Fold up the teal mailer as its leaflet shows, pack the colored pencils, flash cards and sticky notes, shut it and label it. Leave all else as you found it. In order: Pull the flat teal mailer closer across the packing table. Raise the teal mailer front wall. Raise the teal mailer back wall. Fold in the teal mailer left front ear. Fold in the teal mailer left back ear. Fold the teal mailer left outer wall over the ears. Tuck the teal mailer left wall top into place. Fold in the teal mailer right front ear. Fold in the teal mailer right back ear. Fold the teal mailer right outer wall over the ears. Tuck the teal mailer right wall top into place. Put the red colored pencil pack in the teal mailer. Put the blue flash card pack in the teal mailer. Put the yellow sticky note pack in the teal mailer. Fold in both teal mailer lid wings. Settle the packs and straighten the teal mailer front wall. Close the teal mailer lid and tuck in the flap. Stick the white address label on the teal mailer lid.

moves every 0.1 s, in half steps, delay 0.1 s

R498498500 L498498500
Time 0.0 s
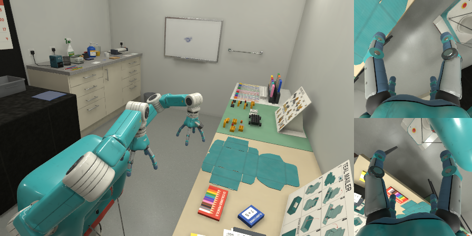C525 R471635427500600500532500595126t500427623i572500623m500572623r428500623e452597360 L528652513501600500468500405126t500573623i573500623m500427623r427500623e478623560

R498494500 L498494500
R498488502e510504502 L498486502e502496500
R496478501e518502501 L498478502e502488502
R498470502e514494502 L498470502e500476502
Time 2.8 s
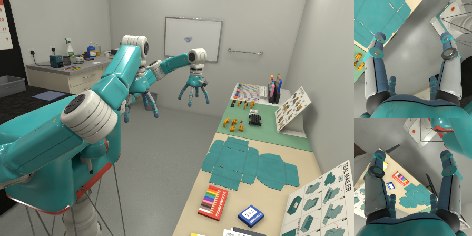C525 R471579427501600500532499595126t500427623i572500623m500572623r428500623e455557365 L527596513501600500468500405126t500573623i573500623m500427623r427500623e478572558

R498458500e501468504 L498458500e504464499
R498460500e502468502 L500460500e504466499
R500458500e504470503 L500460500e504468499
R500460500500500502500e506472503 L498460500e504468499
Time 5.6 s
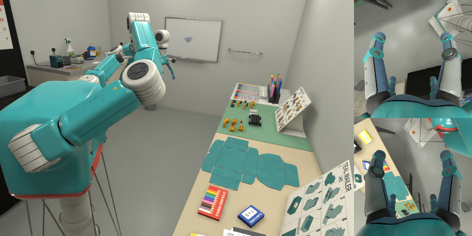C525 R468565458500600500482500598126t500427623i572500623m500572623r428500623e485545397 L476582560501600500518500402126t500573623i573500623m500427623r427500623e412560577

L500498502500498500500 B504522578
B504524577
B504526571
B504529565
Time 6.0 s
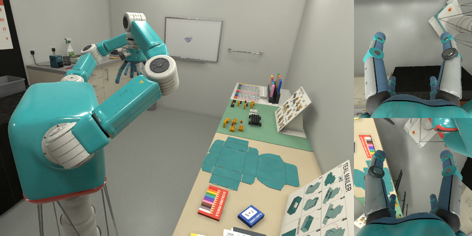C525 R462565473500600500457500590126t500427623i572500623m500572623r428500623e494545418 L443582574501600500544499410126t500573623i573500623m500427623r427500623e378560574

R502498500 B503531570
B503533567
B503537559
B503539555
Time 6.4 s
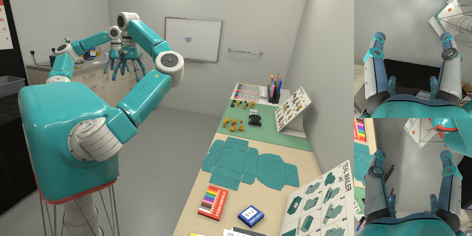C525 R453565486500600500436500577126t500427623i572500623m500572623r428500623e498545441 L410582579501600500565500424126t500573623i573500623m500427623r427500623e347560562

L502498500 B502541550
B501543545
B501546540
B501548535
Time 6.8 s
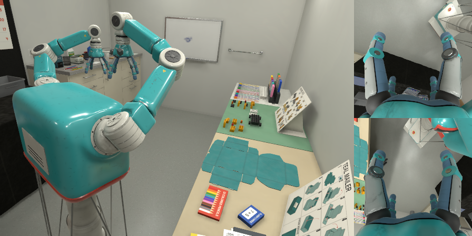C525 R445565495500600500422500563126t500427623i572500623m500572623r428500623e498545460 L384582577501600500579500438126t500573623i573500623m500427623r427500623e325560548

L502498502 B500549529
B499551523
B498553516
B498554514
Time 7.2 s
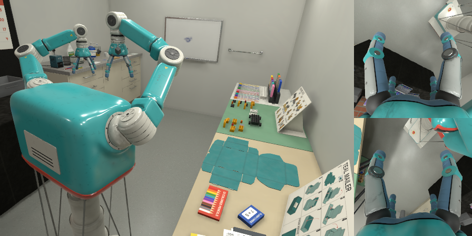C525 R440565500500600500415500553126t500427623i572500623m500572623r428500623e497545471 L370582575501600500585500447126t500573623i573500623m500427623r427500623e315560539

L500496498500502500500 B497554515
B497556504
B496557497
B498557497
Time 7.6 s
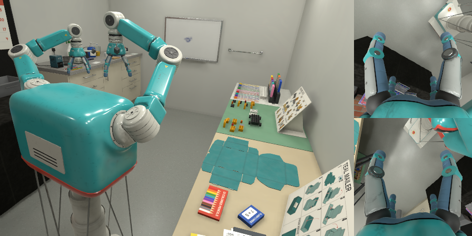C525 R439565502500600500414500550126t500427623i572500623m500572623r428500623e496545474 L366582574501600500587499450126t500573623i573500623m500427623r427500623e312560536

B503556500
L494498499 B511557488
B518557481
B526556479
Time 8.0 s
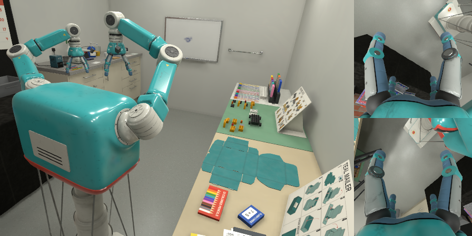C525 R439565508500600501412500547126t500427623i572500623m500572623r428500623e498545483 L364582578501600500588499453126t500573623i573500623m500427623r427500623e312560538

B533556479
B539555478
B545554478
B551553478
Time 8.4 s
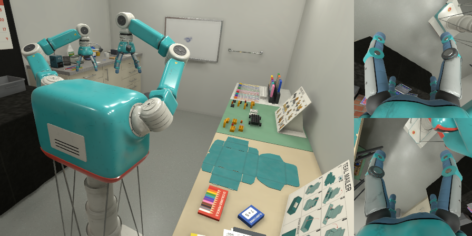C525 R448565525500600501412500547126t500427623i572500623m500572623r428500623e507545500 L373582595501600500588500453126t500573623i573500623m500427623r427500623e321560555

B557552478
L502498502 B561551477
B563550477
B565548477
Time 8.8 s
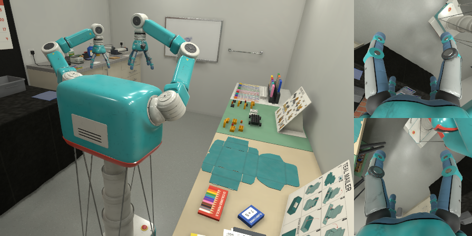C525 R461565550500600500412500547126t500427623i572500623m500572623r428500623e520545525 L387582620501600500588500453126t500573623i573500623m500427623r427500623e334560580

B566547477
B566546477
B566545477
B564544477
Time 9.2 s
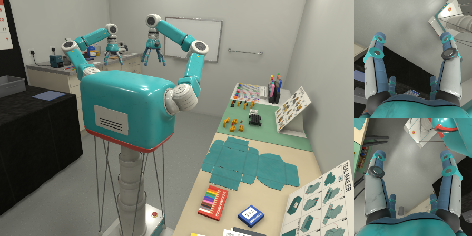C525 R476565577500600500412500547126t500427623i572500623m500572623r428500623e534545552 L401582647501600500588500453126t500573623i573500623m500427623r427500623e349560607

B561542477
R499496496 B557541477
B553540477
B548540477
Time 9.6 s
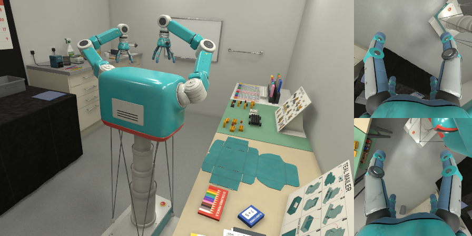C525 R488565601500600500412500547126t500427623i572500623m500572623r428500623e547545576 L413582671501600500588500453126t500573623i573500623m500427623r427500623e361560631

B542539477
L497496493 B536538476
R499498496 B528538476
B520537476
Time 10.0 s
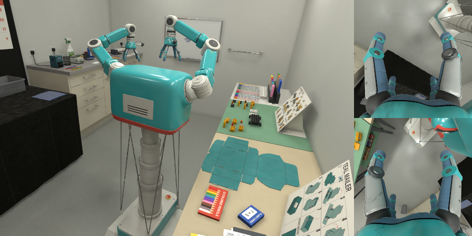C525 R496565617500600500412500547126t500427623i572500623m500572623r428500623e555545591 L421582686501600500588500453126t500573623i573500623m500427623r427500623e369560646

B512537476
B504537476
B498537474
B496536478
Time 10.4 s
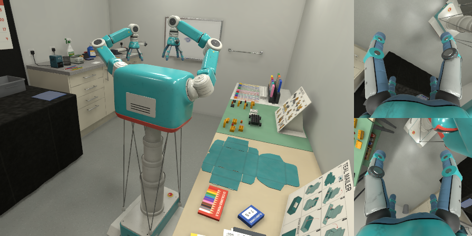C525 R501565619500600500414500551126t500427623i572500623m500572623r428500623e558545591 L429582692501600500586499449126t500573623i573500623m500427623r427500623e375560655

B495535487
B495534479
B494533474
B494532468
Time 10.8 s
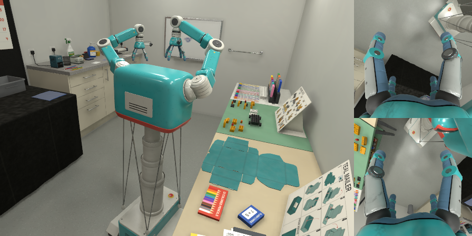C525 R505565617500600500418500557126t500427623i572500623m500572623r428500623e560545585 L438582695501600500582499443126t500573623i573500623m500427623r427500623e382560662

B494531464
R500498500 L500498500 B495529458
B495528450
B495527440
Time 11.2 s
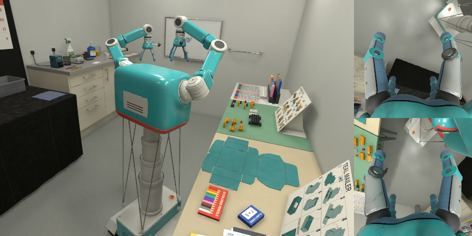C525 R511565612500600500426500567126t500427623i572500623m500572623r428500623e562545573 L456582698501600500574499433126t500573623i573500623m500427623r427500623e395560673

L504498499 B495525437
B495522436
B495520431
R500498498 B496517427
